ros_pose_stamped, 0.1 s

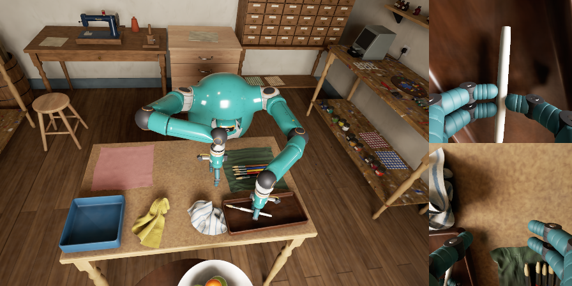R 477 -105 98, 6 0 -100, -100 1 -6, 68, tips 0 -43 145, 12 42 147, -12 42 147. L 627 60 16, 0 -2 -100, 94 -35 1, 8, tips 0 14 129, 12 -11 130, -12 -11 130. Base. Camera 1189 -264 1000, -71 14 -69, 13 99 7
right_pose: {position: {x: 0.4773, y: -0.1048, z: 0.0984}, orientation: {x: -0.705, y: 0.709, z: -0.022, w: 0.022}}
right_gripper: {position: 0.0676}
right_thumb: {thumb_x: 0.0000, thumb_y: -0.0430, thumb_z: 0.1454}
right_index: {index_x: 0.0115, index_y: 0.0417, index_z: 0.1468}
right_middle: {middle_x: -0.0115, middle_y: 0.0417, middle_z: 0.1466}
left_pose: {position: {x: 0.6271, y: 0.0603, z: 0.0160}, orientation: {x: 0.822, y: 0.569, z: -0.004, w: 0.007}}
left_gripper: {position: 0.0077}
left_thumb: {thumb_x: 0.0000, thumb_y: 0.0136, thumb_z: 0.1289}
left_index: {index_x: 0.0115, index_y: -0.0112, index_z: 0.1299}
left_middle: {middle_x: -0.0115, middle_y: -0.0112, middle_z: 0.1304}
base: {forward: 0.0000, left: 0.0000, turn_left: 0.000}

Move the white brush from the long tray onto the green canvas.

right_pose: {position: {x: 0.4773, y: -0.1049, z: 0.0985}, orientation: {x: -0.705, y: 0.709, z: -0.022, w: 0.022}}
right_gripper: {position: 0.0684}
right_thumb: {thumb_x: 0.0000, thumb_y: -0.0435, thumb_z: 0.1454}
right_index: {index_x: 0.0115, index_y: 0.0421, index_z: 0.1468}
right_middle: {middle_x: -0.0115, middle_y: 0.0420, middle_z: 0.1466}
left_pose: {position: {x: 0.6285, y: 0.0683, z: 0.0248}, orientation: {x: 0.819, y: 0.574, z: -0.004, w: 0.007}}
left_gripper: {position: 0.0000}
left_thumb: {thumb_x: 0.0000, thumb_y: 0.0118, thumb_z: 0.1279}
left_index: {index_x: 0.0115, index_y: -0.0083, index_z: 0.1289}
left_middle: {middle_x: -0.0115, middle_y: -0.0088, middle_z: 0.1295}
